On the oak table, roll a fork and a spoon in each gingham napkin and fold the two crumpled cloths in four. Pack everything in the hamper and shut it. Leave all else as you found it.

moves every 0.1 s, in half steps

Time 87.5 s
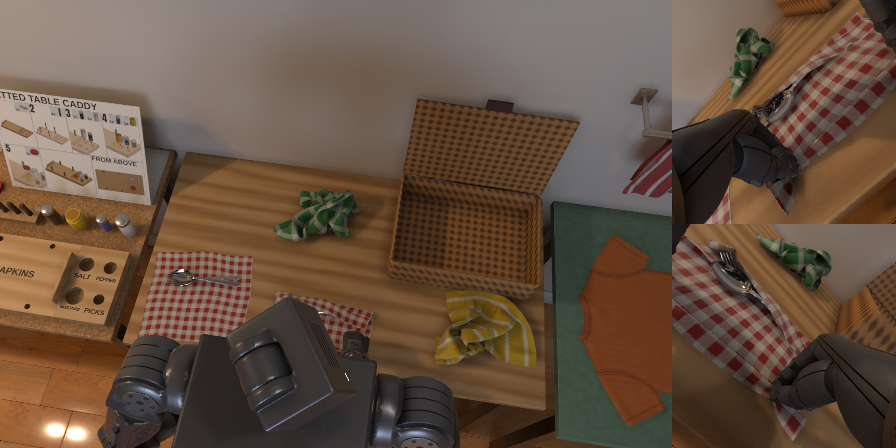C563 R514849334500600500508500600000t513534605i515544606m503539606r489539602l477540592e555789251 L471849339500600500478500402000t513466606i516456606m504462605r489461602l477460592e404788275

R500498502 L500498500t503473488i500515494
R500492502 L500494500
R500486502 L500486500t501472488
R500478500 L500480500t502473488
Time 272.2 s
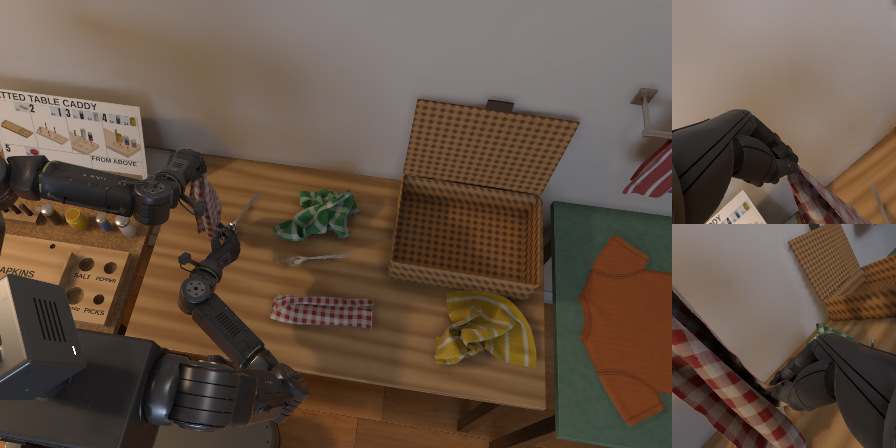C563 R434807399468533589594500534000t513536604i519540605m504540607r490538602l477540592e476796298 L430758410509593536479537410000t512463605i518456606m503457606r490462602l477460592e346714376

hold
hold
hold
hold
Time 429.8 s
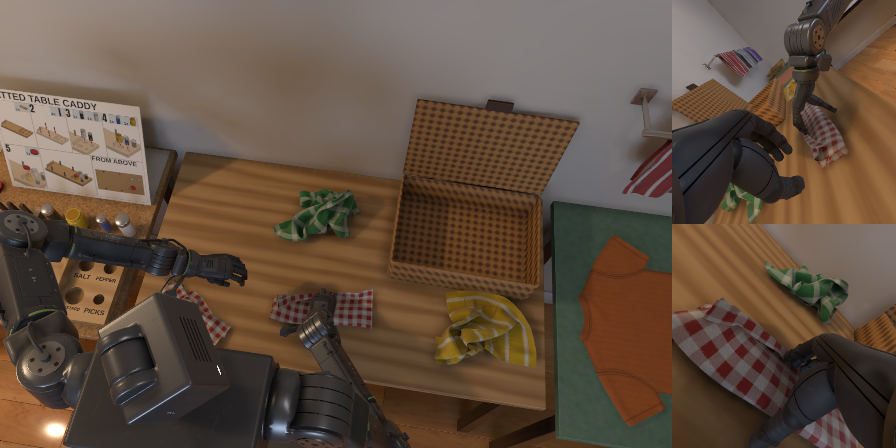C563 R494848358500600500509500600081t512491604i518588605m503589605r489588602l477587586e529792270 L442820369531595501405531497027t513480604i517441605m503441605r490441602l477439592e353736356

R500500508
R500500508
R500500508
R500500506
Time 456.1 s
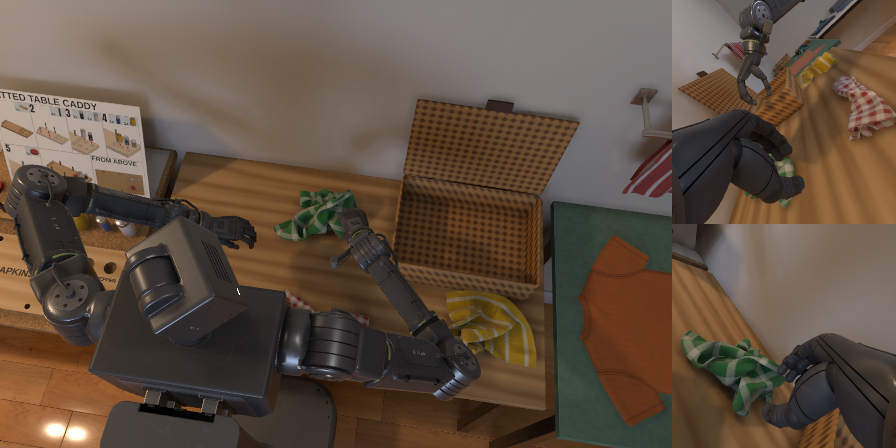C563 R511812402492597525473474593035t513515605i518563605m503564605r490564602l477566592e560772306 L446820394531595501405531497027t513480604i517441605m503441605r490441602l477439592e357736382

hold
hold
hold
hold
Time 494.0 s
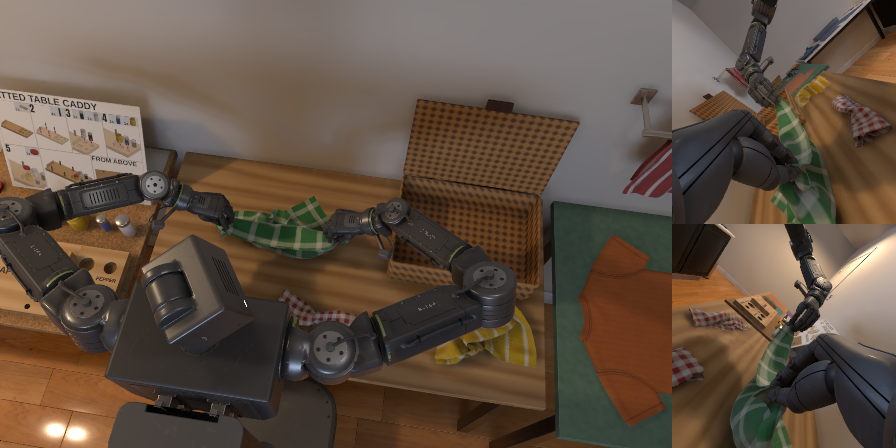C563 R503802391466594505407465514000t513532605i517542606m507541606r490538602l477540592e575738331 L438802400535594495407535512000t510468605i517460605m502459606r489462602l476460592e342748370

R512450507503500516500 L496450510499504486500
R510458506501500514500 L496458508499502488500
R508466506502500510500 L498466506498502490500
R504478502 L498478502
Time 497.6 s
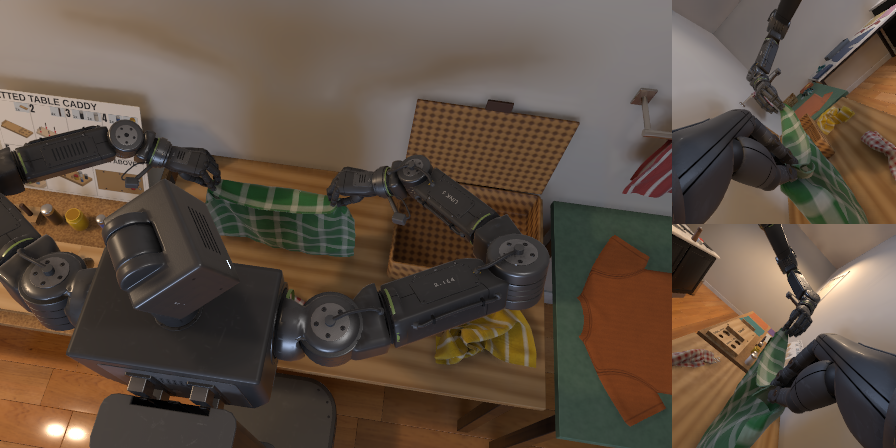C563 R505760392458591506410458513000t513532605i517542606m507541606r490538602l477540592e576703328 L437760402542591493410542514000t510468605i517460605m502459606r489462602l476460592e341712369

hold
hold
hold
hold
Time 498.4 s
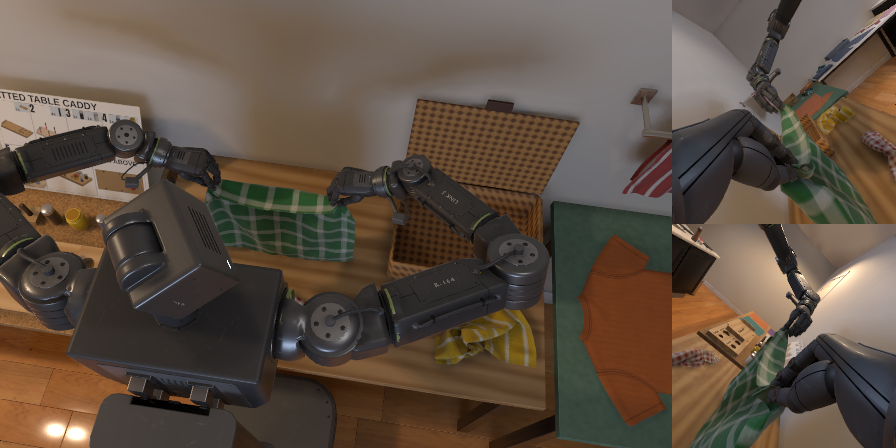C563 R505760392458591506410458513000t513532605i517542606m507541606r490538602l477540592e576703328 L437760402542591493410542514000t510468605i517460605m502459606r489462602l476460592e341712369

hold
hold
hold
hold
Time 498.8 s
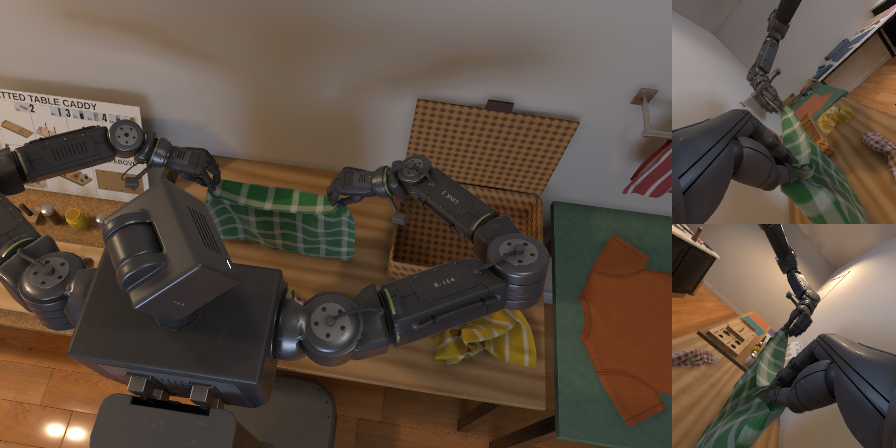C563 R505760392458591506410458513000t513532605i517542606m507541606r490538602l477540592e576703328 L437760402542591493410542514000t510468605i517460605m502459606r489462602l476460592e341712369

hold
hold
hold
hold
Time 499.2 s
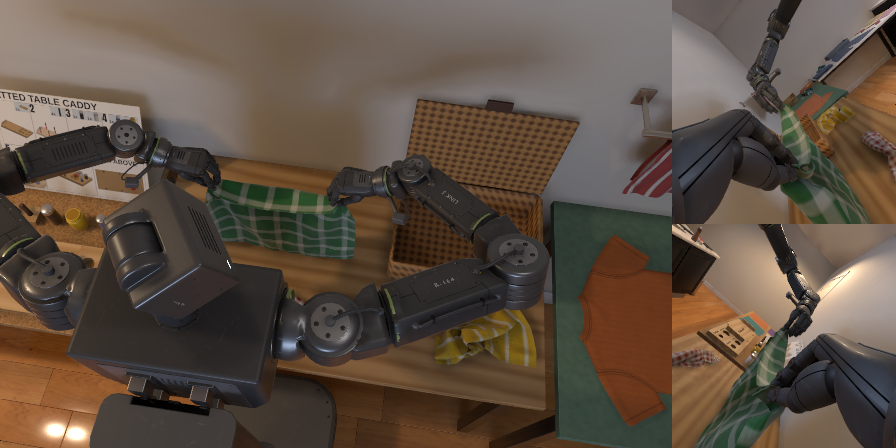C563 R505760392458591506410458513000t513532605i517542606m507541606r490538602l477540592e576703328 L437760402542591493410542514000t510468605i517460605m502459606r489462602l476460592e341712369

hold
hold
hold
hold
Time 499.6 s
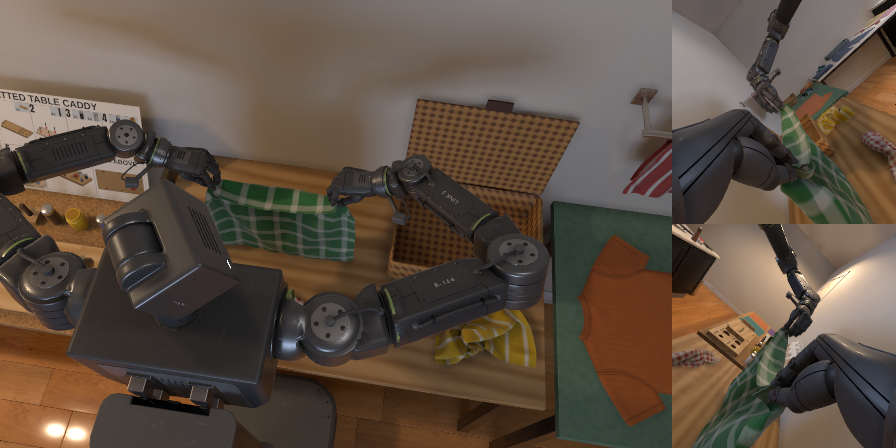C563 R505760392458591506410458513000t513532605i517542606m507541606r490538602l477540592e576703328 L437760402542591493410542514000t510468605i517460605m502459606r489462602l476460592e341712369

hold
hold
hold
hold
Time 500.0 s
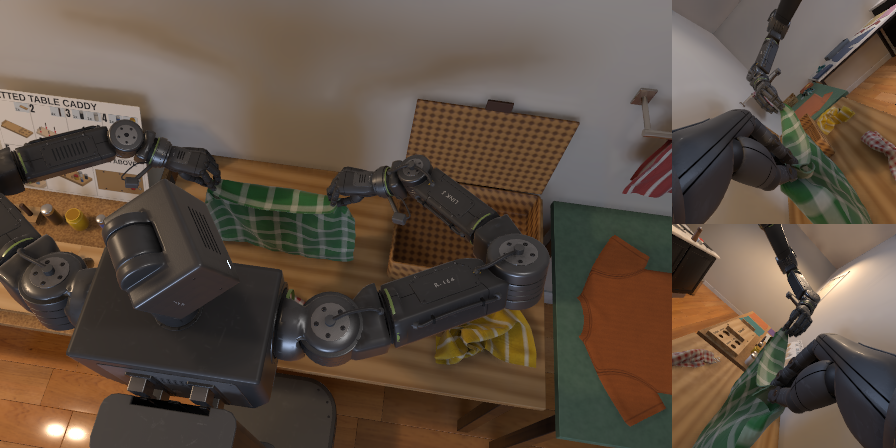C563 R505760392458591506410458513000t513532605i517542606m507541606r490538602l477540592e576703328 L437760402542591493410542514000t510468605i517460605m502459606r489462602l476460592e341712369

hold
hold
hold
hold
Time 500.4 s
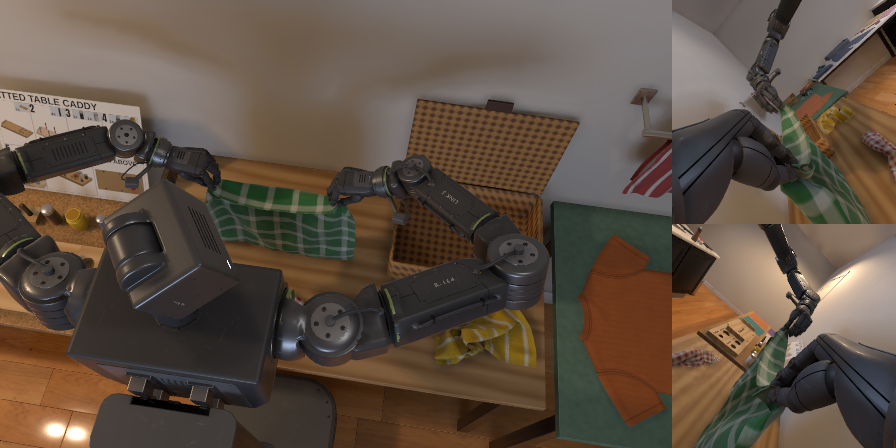C563 R505760392458591506410458513000t513532605i517542606m507541606r490538602l477540592e576703328 L437760402542591493410542514000t510468605i517460605m502459606r489462602l476460592e341712369

hold
hold
hold
hold
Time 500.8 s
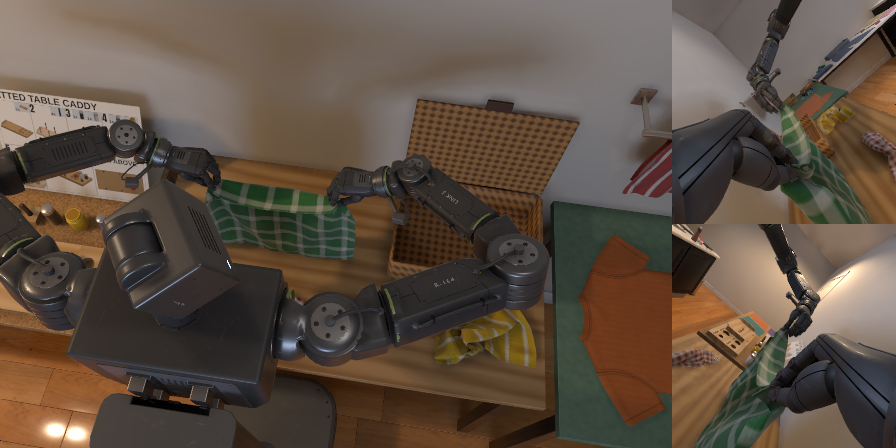C563 R505760392458591506410458513000t513532605i517542606m507541606r490538602l477540592e576703328 L437760402542591493410542514000t510468605i517460605m502459606r489462602l476460592e341712369

hold
hold
hold
hold
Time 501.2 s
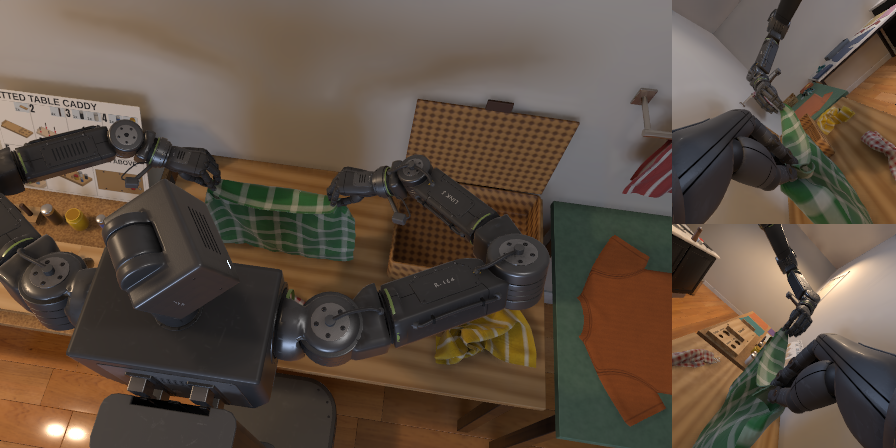C563 R505760392458591506410458513000t513532605i517542606m507541606r490538602l477540592e576703328 L437760402542591493410542514000t510468605i517460605m502459606r489462602l476460592e341712369

hold
hold
hold
hold
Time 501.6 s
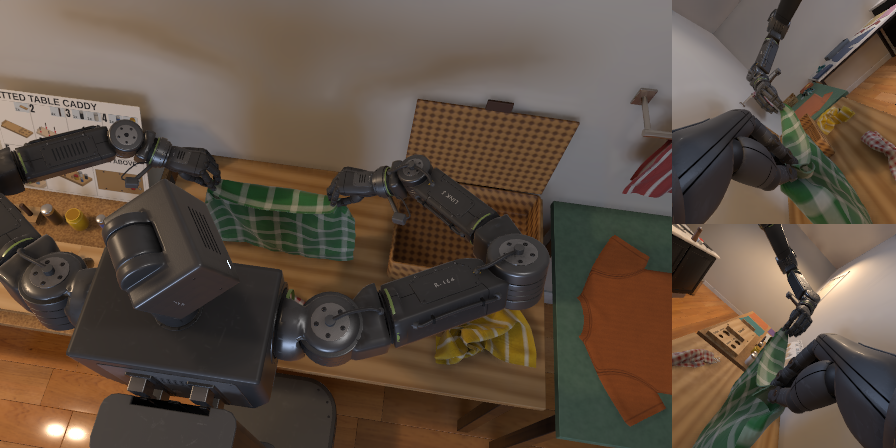C563 R505760392458591506410458513000t513532605i517542606m507541606r490538602l477540592e576703328 L437760402542591493410542514000t510468605i517460605m502459606r489462602l476460592e341712369

hold
R497498488 L497500486
R495498478 L495498476500500498500
R494498464500500502500 L494498462500500496500
R494498452500500504500 L492498452
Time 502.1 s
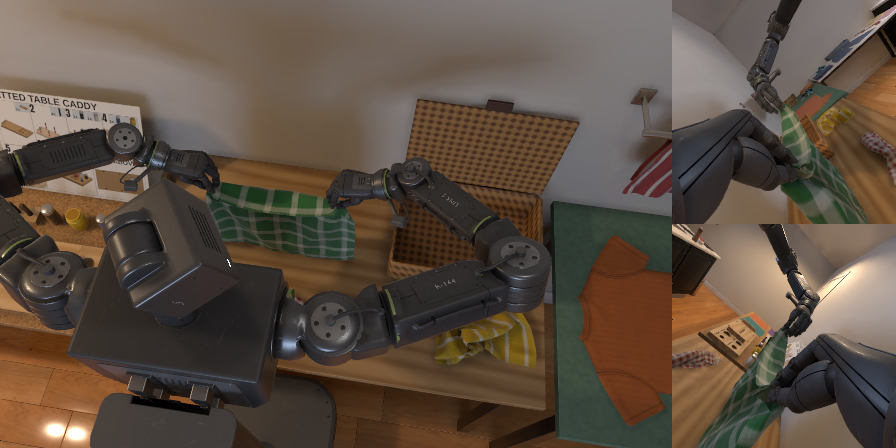C563 R504760390458591506410457513000t513532605i517542606m507541606r490538602l477540592e576703326 L437760400542590493411543514000t510468605i517460605m502459606r489462602l476460592e339712367

R492498446 L492498446500500496500
R492500444500500504500 L492498444500500496500
R492500444500500504500 L492498444500500494500
R492500446500500504500 L492502446
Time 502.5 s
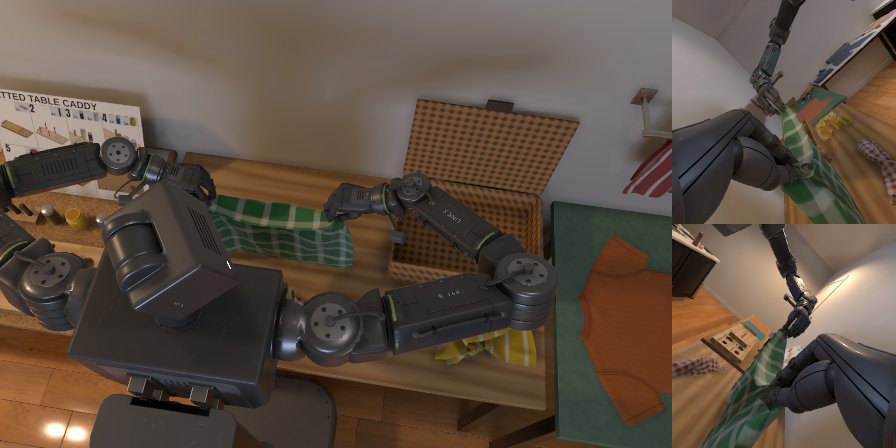C563 R503760382456590506411456513000t513532605i517542606m507541606r490538602l477540592e578704320 L436760391544589494412545513000t510468605i517460605m502459606r489462602l476460592e336712362

R492508450 L492510452
R494518458 L494520460500500500500
R495532474500498498500 L497532474500500504500
R498542492500498494500 L500542492500500506500e506506510
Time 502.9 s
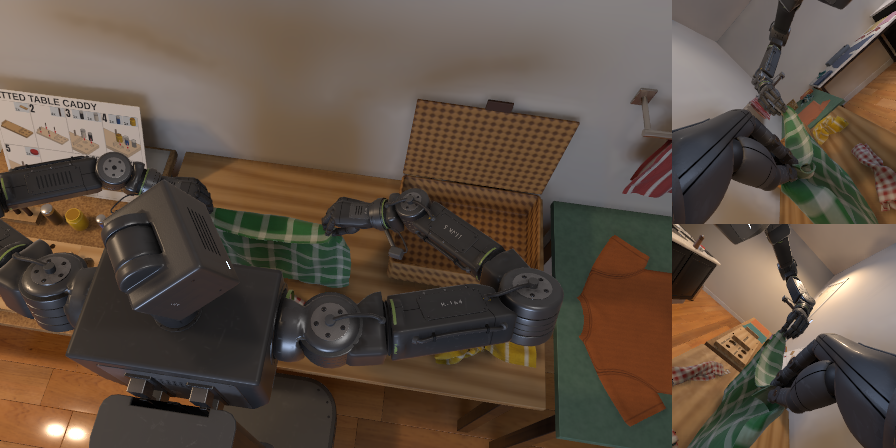C563 R502762375455589506412455513000t513532605i517542606m507541606r490538602l477540592e579705315 L435762385545589494412545513000t510468605i517460605m502459606r489462602l476460592e333713359

R500546508502500492500 L500546508502500506500e513510517
R503546518504500492500 L503546520504500506500e515512521
R503542524506500494500 L503542526508500506500e517514521
R503538528508500494500 L503538530510498504500e517512521
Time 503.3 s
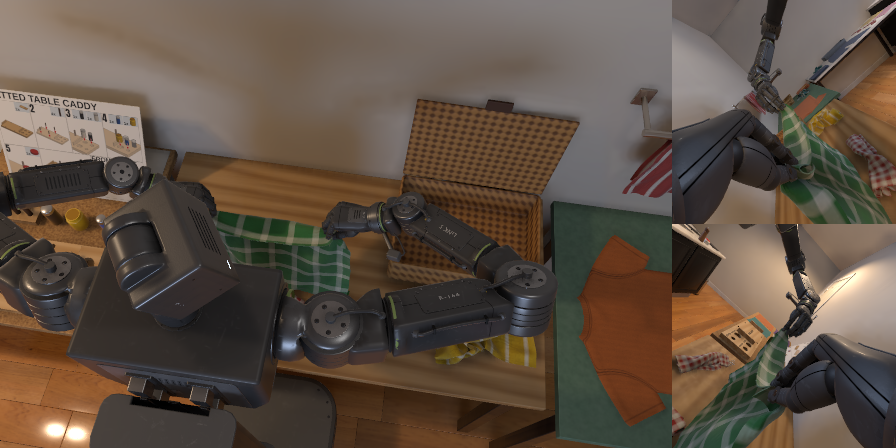C563 R503770378459591507410458512000t513532605i517542606m507541606r490538602l477540592e578706319 L435770387542591495411542514000t510468605i517460605m502459606r489462602l476460592e336715362

R503536532510500494500 L503536532512498503500e517514519
R504536534512502493500 L505536532512500503500
R504536536512502493500 L506536534512500503500
R504536536512500495500 L506536536512500501500
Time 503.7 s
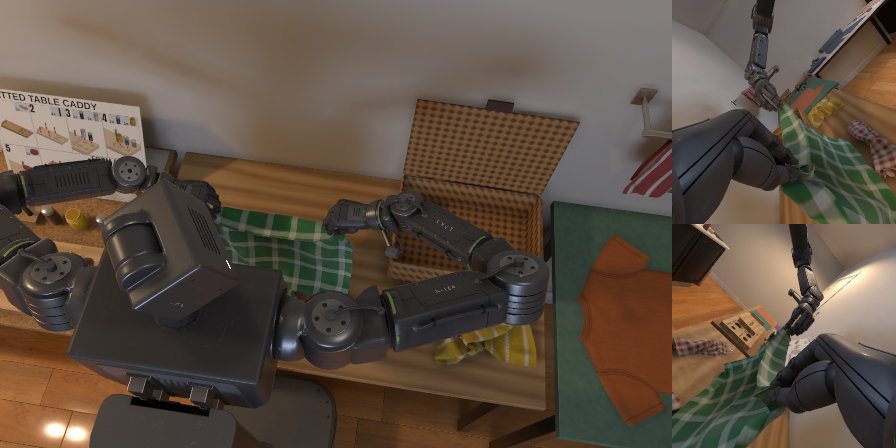C563 R503776383462592512409460511000t513532605i517542606m507541606r490538602l477540592e577708324 L436776393541591501410540516000t510468605i517460605m502459606r489462602l476460592e338717365

R504534536512500495500 L506536536512498501500
R504534536512500495500 L506534536512498501500
R506534534512502493500 L504534536512498501500
R506536534510502494500 L504534536512500501500
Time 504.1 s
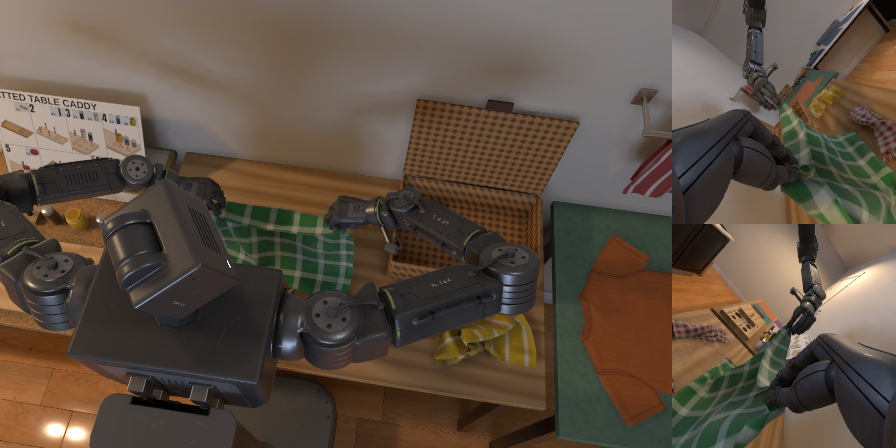C563 R504782390464592518408462508000t513532605i517542606m507541606r490538602l477540592e575711329 L437782399540591507409538518000t510468605i517460605m502459606r489462602l476460592e341721367

R506534534510502494500 L504534534512500503500
R504536536510500494500 L506534536512500503500
R504534536512500495500 L506536536512498503500
R504534536512500495500 L506536536512498501500
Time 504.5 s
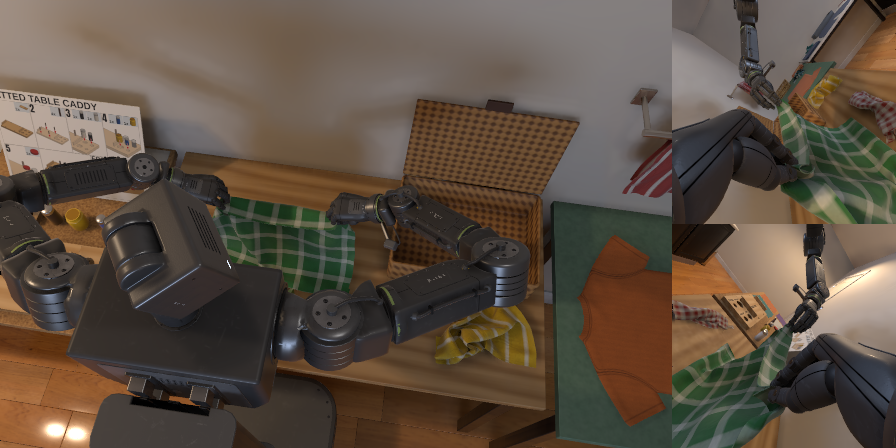C563 R505787396467592523407465506000t513532605i517542606m507541606r490538602l477540592e573714333 L438787406538591513409536521000t510468605i517460605m502459606r489462602l476460592e345724369

R504536536512502495500 L506534536512498501500e523520515
R504534536512502493500 L506534534512500501500
R504534536510502494500 L506534536512500503500
R506534536510502494500 L506534536510500504500
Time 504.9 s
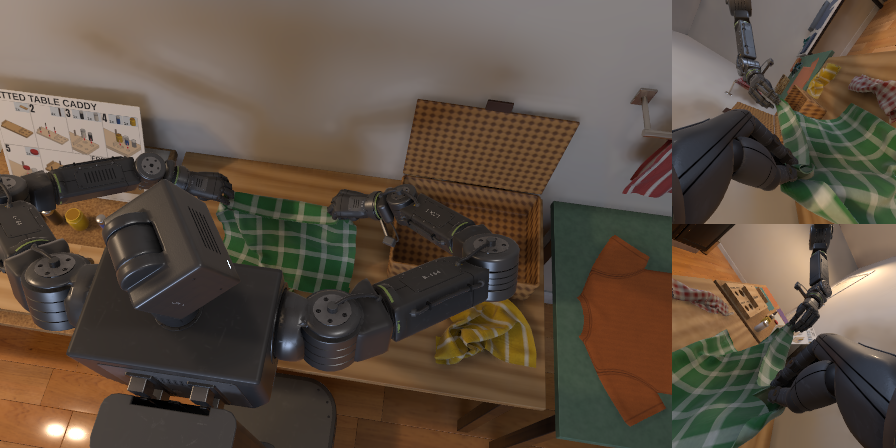C563 R506793402470591528406467505000t513532605i517542606m507541606r490538602l477540592e570719337 L439793412538591518408533522000t510468605i517460605m502459606r489462602l476460592e349728371

R504532538 L504532538510498504500
R506534538508502496500 L506532536508498502500
R504532538508502496500 L504532538510498502500
R504532538508502494500 L506532538508498502500
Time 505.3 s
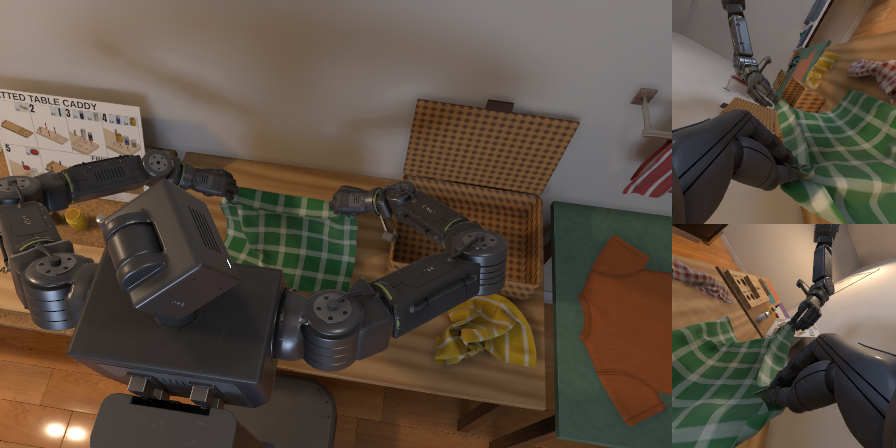C563 R507799408472590532405469504000t513532605i517542606m507541606r490538602l477540592e567723341 L440799418536590523408531523000t510468605i517460605m502459606r489462602l476460592e353732373

R506532538508502494500 L506532538510498502500
R504532538508502494500 L506532538508498504500
R504532538508502496500 L506532536508498504500
R504532538508502496500 L506532538508498504500e539520514
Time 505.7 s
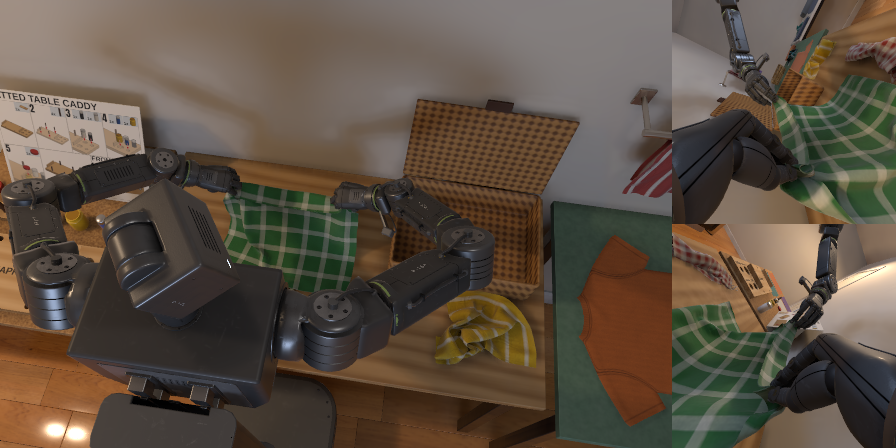C563 R508804415475590536404472504000t513532605i517542606m507541606r490538602l477540592e563727345 L441804425535590527407529524000t510468605i517460605m502459606r489462602l476460592e358736375

R504532536508500496500 L506532538510498504500e539520512
R504532536508500496500 L506532538510498502500e541522512
R506532538508502494500 L506532538510498502500
R506532538508502494500 L504532538508498502500
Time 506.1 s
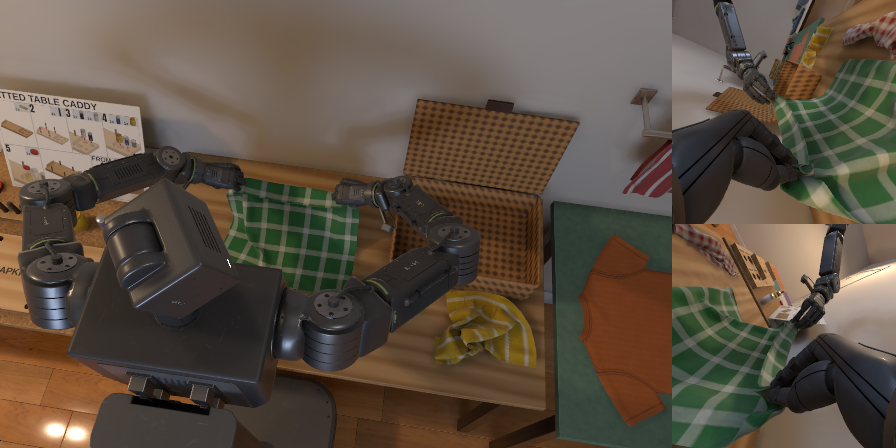C563 R509810422477589539404474503000t513532605i517543606m507541606r490538602l477540592e558732349 L442809432534589532407527524000t510468605i517460605m502459606r489462602l476460592e364740376

R504530536508502496500 L506530536508498504500
R503528532508502496500 L505528532508498504500
R503522526 L503522526
R503518518504502496500 L501518520
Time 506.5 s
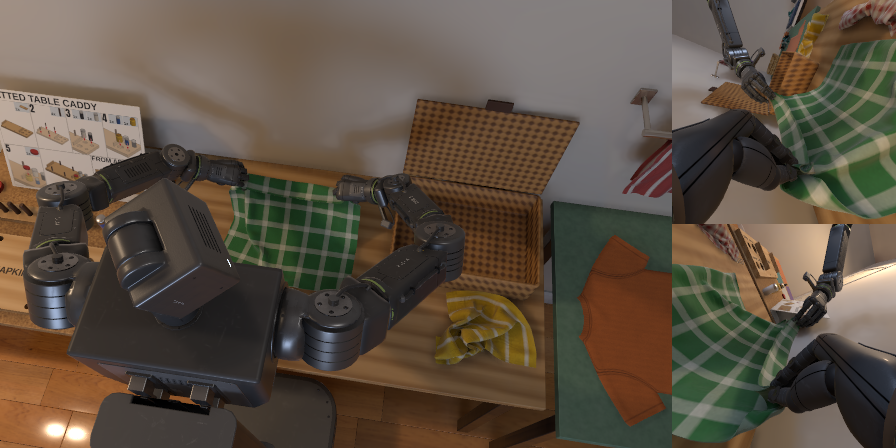C563 R510814427479588543403476503000t513532605i517543606m507541606r490538602l477540592e552736352 L443814437532588535406524525000t510468605i517460605m502459606r489462602l476460592e370743377

R501510512 L501510512
L500504504502500500500
hold
hold
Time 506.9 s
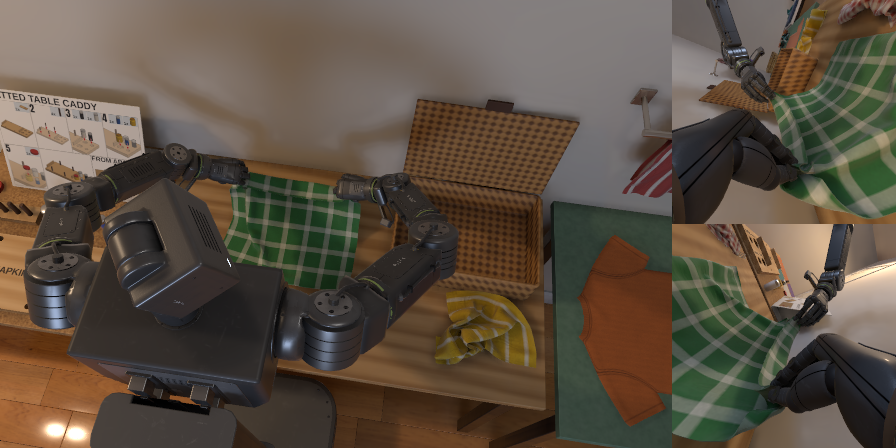C563 R510816429481588544403477503000t513532605i517543606m507541606r490538602l477540592e550737353 L443816439532587536406524525000t510468605i517460605m502459606r489462602l476460592e373745378

R500498498502500500500
hold
hold
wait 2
R500500504502500498500 L500500504504498502500
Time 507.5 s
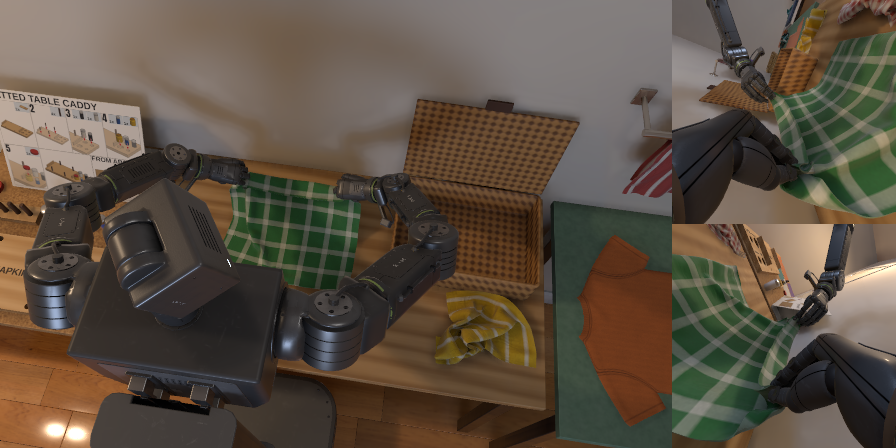C563 R510816429480587544403477503000t513532605i517543606m507541606r490538602l477540592e550737353 L443816439532587536406524525000t510468605i517460605m502459606r489462602l476460592e373745378

R500504510504500498500 L501504512506498502500
R501506520508502496500 L501508522510498502500
R499510528510502496500 L501510528512498501500
R502510534512502495500 L503510532514498501500
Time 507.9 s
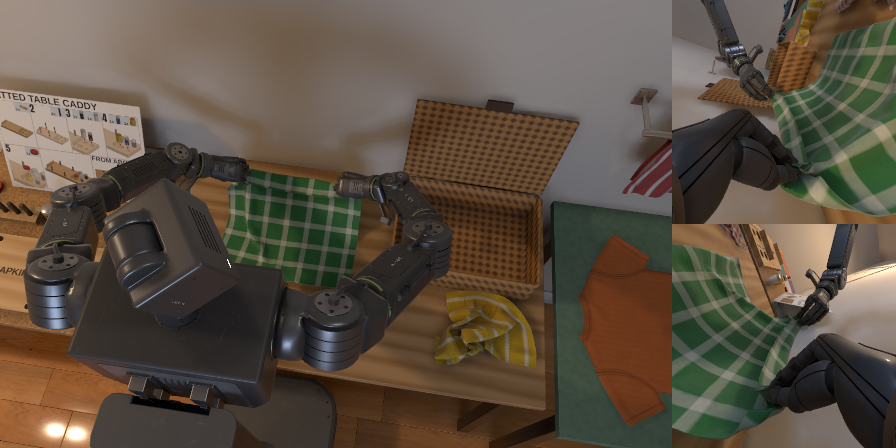C563 R510817433482586548402479503000t513532605i517543606m507542606r490538602l477540592e548739354 L443817443531586541406522525000t510468605i517460605m502459606r489462602l476460592e375746378

R502512534514502495500 L502510534514498501500
R502512534514502495500 L502510534514498501500
R502512534514502493500 L502510534514498501500
R501510532512502493500 L501510532512498501500
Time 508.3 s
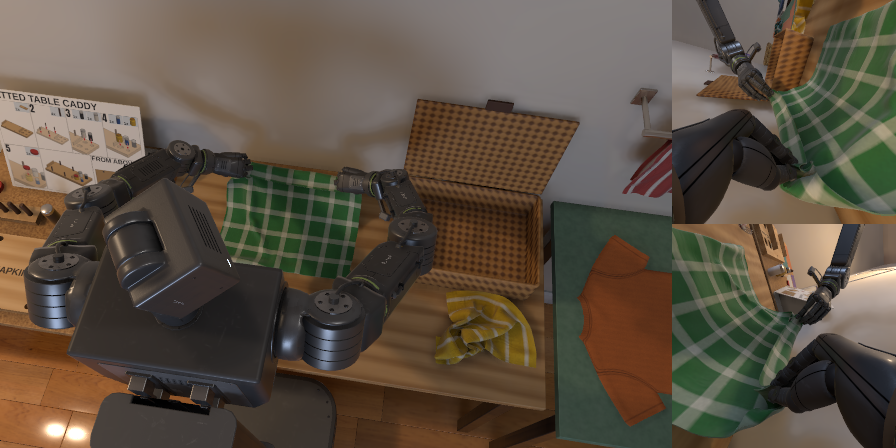C563 R511820439485583554402481502000t513532605i517543606m507542606r490538602l477540592e541742357 L443819449530583548405519526000t510468605i517460605m502459606r489462602l476460592e382748379

R501508530512502495500 L501510530512498501500
R501506524510502496500 L501508524510498502500
R501504518 L501506518508498502500
hold
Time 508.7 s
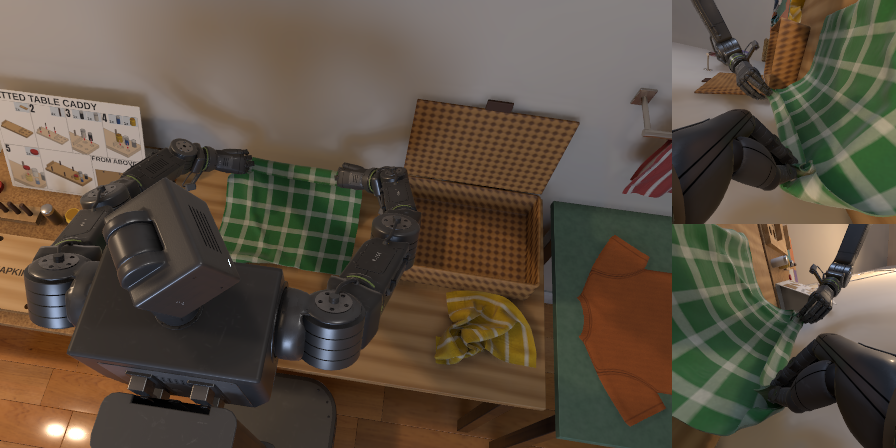C563 R511821444487581558402483502000t514532605i517543606m507542606r490538602l477540592e533745360 L444821454529580552405518526000t510468605i517460605m502459606r489462602l476460592e389749379

R498500502 L500500502
hold
hold
R498496494502500500500
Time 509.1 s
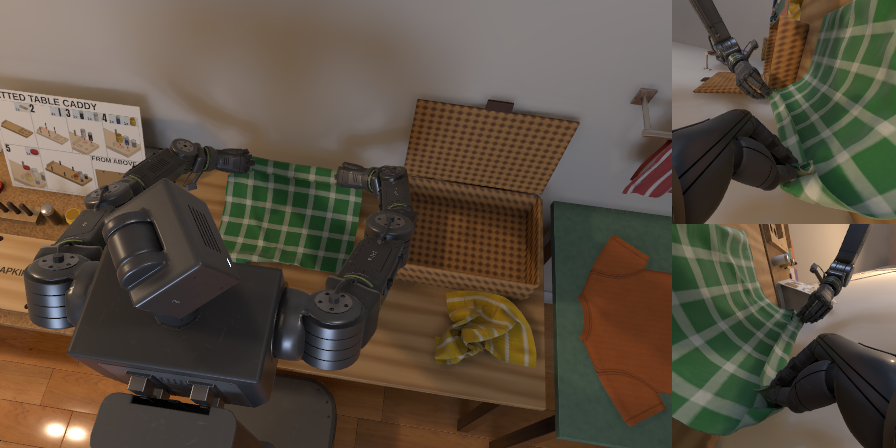C563 R511821445487580558401483502000t514532605i517543606m507542606r490538602l477540592e530745362 L444821454529580553405517526000t510468605i517460605m502459606r489462602l476460592e391749380

hold
hold
hold
hold
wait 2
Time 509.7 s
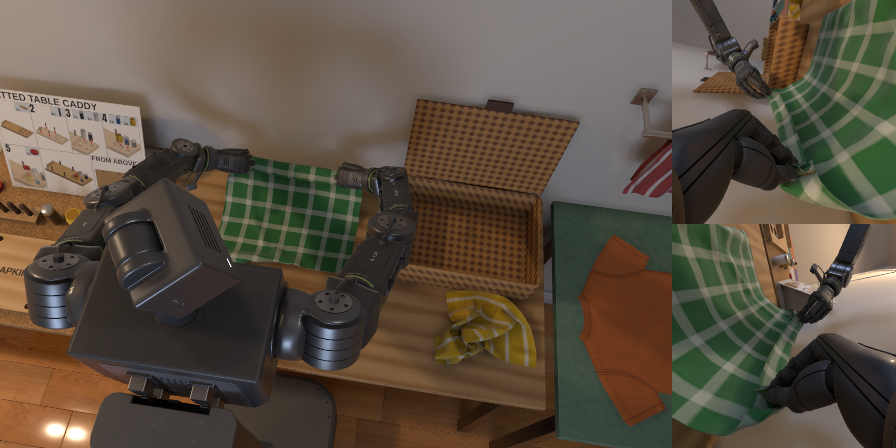C563 R511821444487580559401483502000t514532605i517543606m507542606r490538602l477540592e531745361 L444821454529580553405517526000t510468605i517460605m502459606r489462602l476460592e391749380

L498494494
hold
hold
hold
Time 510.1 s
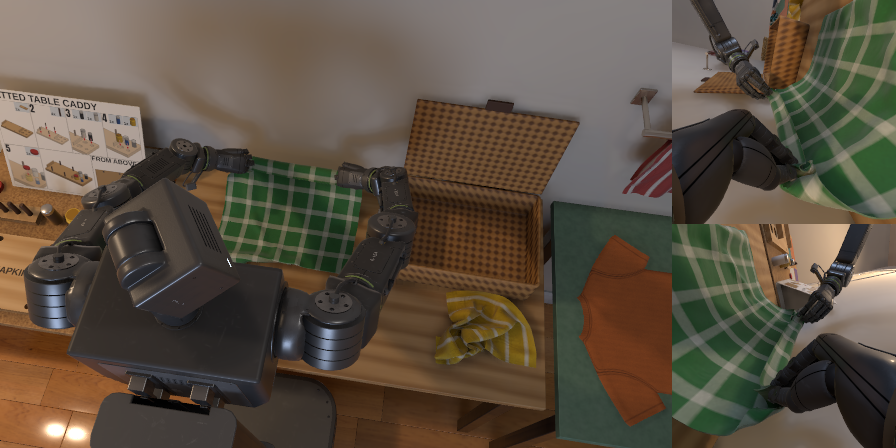C563 R511821444487580559401483502000t514532605i517543606m507542606r490538602l477540592e531745361 L444821454529580553405517526000t510468605i517460605m502459606r489462602l476460592e390749380

hold
R500488492498500500500 L500488490
R497480484496500502500 L499480484496500498500
R497468476492500504500 L497468476494502498500
R497458470492498504500 L497460470490502498500
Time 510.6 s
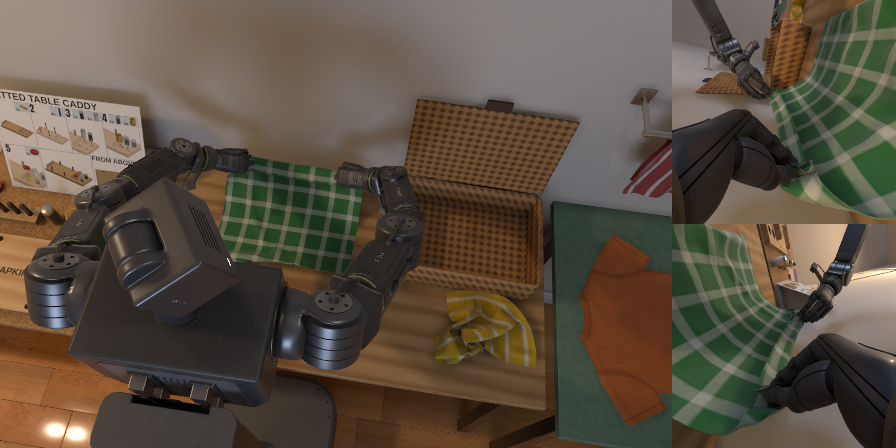C563 R511819443487581557402482502000t514532605i517543606m507542606r490538602l477540592e537743359 L444819453529581551405518526000t510468605i517460605m502459606r489462602l476460592e385748379

R497452468490498506500 L495454468490502496500
R496452466490498506500 L494454466488502497500
R496454466488498507500e548458490 L496454466488502497500
R496454466488498507500 L496454466488504497500
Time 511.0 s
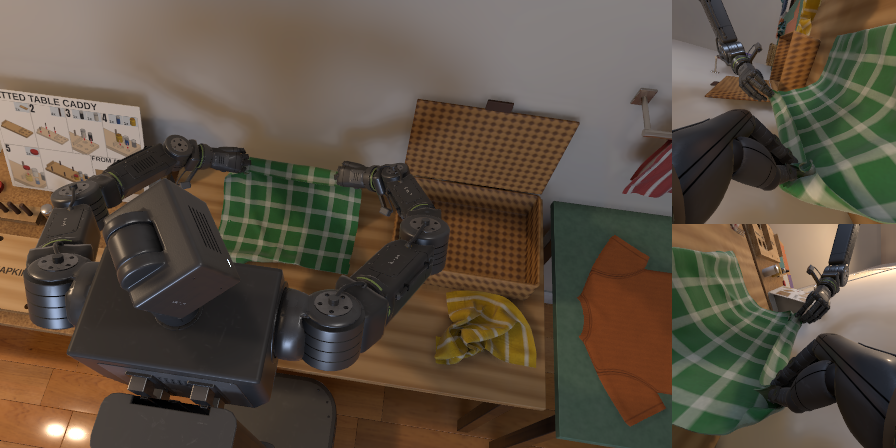C563 R511812438484584552402480503000t514532605i517543606m507542606r490538602l477540592e547737356 L443812448531583546405521525000t510468605i517460605m502459606r489462602l476460592e375745379

R496454466488498507500 L496454466488504497500
R496454466488498507500 L495454468488502497500
R496454466490496506500 L495454468488502497500
R497454468490496506500 L495454468488502497500
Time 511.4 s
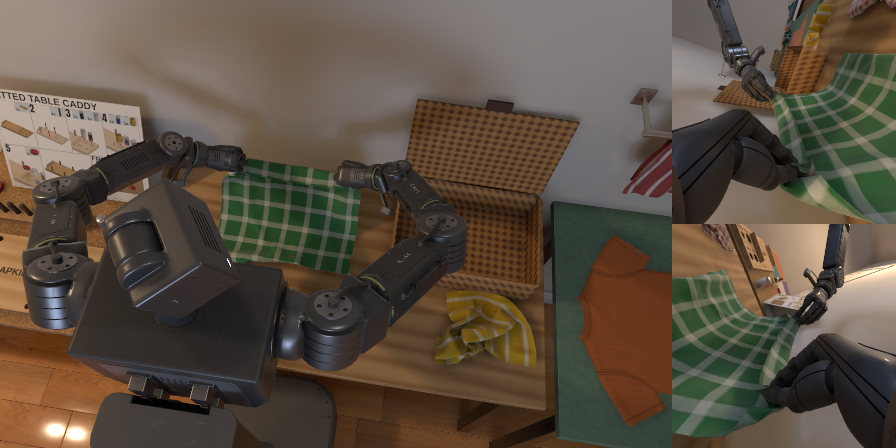C563 R510805433481586547403477503000t514532605i517543606m507542606r490538602l477540592e554731354 L443805443532586540406524525000t510468605i517460605m502459606r489462602l476460592e368740378

R497454468490496506500 L497454468488502497500
R497454468488498507500 L496454466488502497500
R497452468488498505500 L497454468488502499500
R495454468488498505500 L497454468488502499500
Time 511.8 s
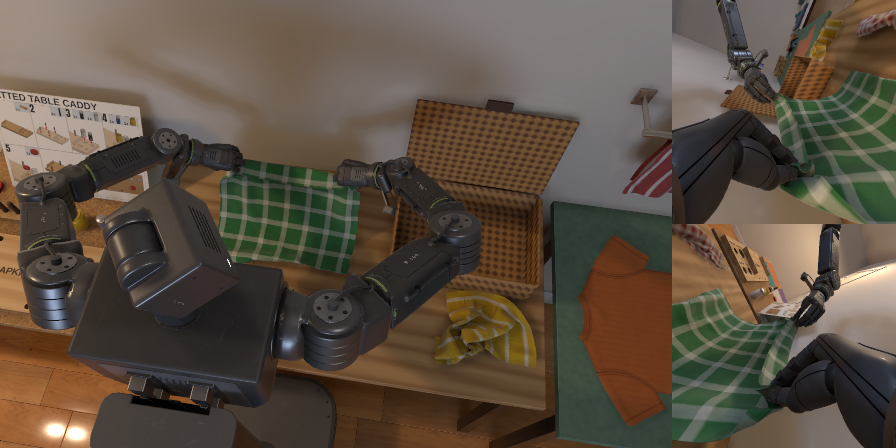C563 R510798428477588542404474503000t514532605i517543606m507542606r490538602l477540592e559725351 L442798438534588534407527524000t510468605i517460605m502459606r489462602l476460592e362736378

R497454468490498506500 L497454468488504497500e476468501
R497454468490498506500 L497454468488504497500
R497454468490498506500 L495454468488504497500
R497454468488498507500 L497454468488502497500
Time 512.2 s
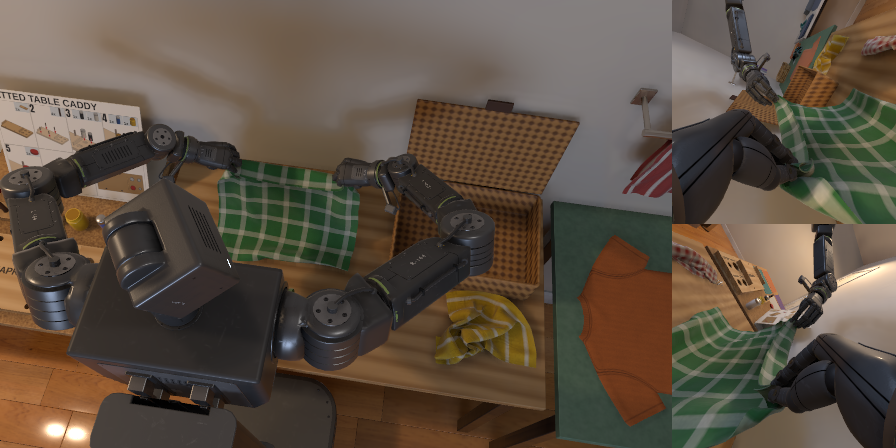C563 R509791423474589537404471504000t514532605i517543606m507542606r490538602l477540592e563720349 L442791433536589528407530524000t510468605i517460605m502459606r489462602l476460592e358731378

R497454468488498507500 L495454468488502497500
R497454468488498507500 L497454468488502497500
R495454468490496506500 L495454468488502497500
R495454470490496506500 L497454468488502497500
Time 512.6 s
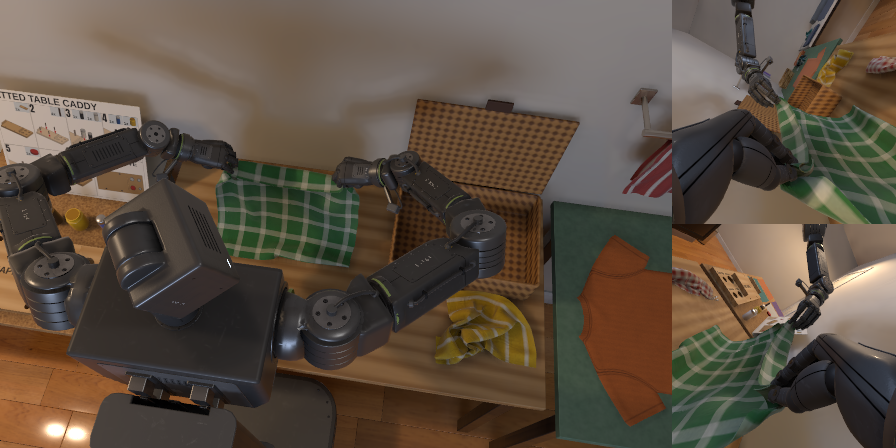C563 R508784418471591531405468505000t514532605i517543606m507542606r490538602l477540592e566715346 L441784428537590521408533523000t510468605i517460605m502459606r489462602l476460592e354727377

R497454470490498508500 L495454470490502496500
R497454470490498508500 L495454470490502494500
R497454470490498508500 L495454472490502494500
R497452470492498508500 L495452470490502492500
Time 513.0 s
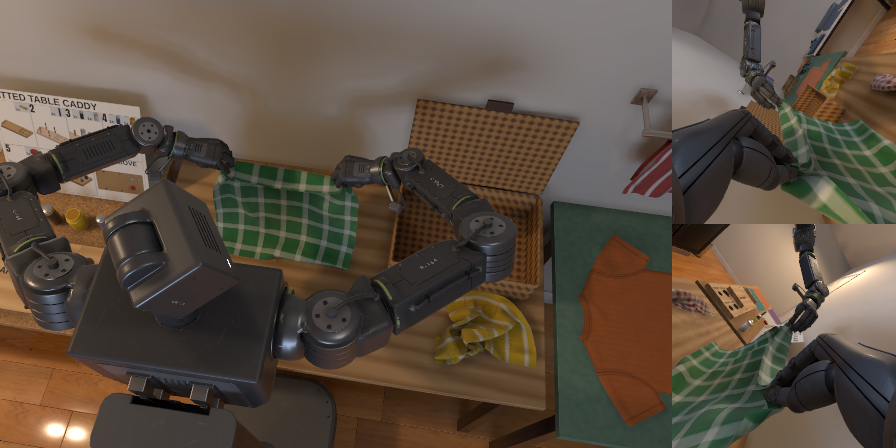C563 R508777414467591526407464505000t514532605i517543606m507541606r490538602l477540592e569711343 L440776423540590516409536521000t510468605i517460605m502459606r489462602l476460592e350724375

R497452472492498508500 L495452472490502494500e484480493
R497452472492498508500 L495452470490502494500e484478493
R495452472492498508500 L495454472490502494500e484478493
R497454472490500508500 L495454472490502492500
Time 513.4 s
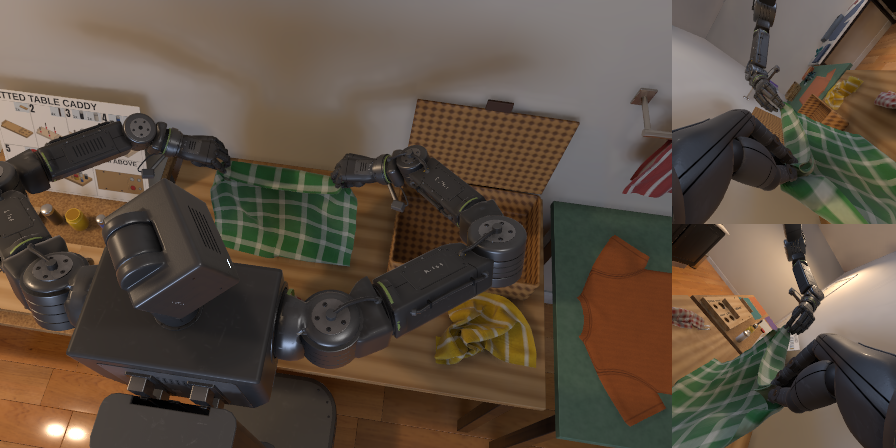C563 R507769410462590522408460506000t514532605i517542606m507541606r490538602l477540592e571708339 L440769419542590511411540520000t510468605i517460605m502459606r489462602l476460592e347720373

R495454470490500510500 L495454472490502492500
R497452470490498510500 L495452470490502492500
R495454470492498510500 L495454470490502494500
R497454470492498508500 L495454468490502494500
